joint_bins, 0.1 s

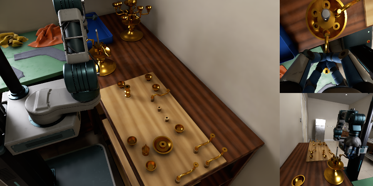R joints 8 -91 33 78 -5 69 -123, 270 427 198, -3 1 -100, -87 -50 2, 1, tips 0 -10 156, 10 0 156, 0 10 155, -10 0 155. Torso joints 593. Base. Camera 224 -656 853, 24 65 -72, 94 -35 -1

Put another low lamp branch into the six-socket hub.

128 128 129 128 130 127 126 0 128 128 128 128 128 128 128 128 128 128 128 128 128 128 128 128
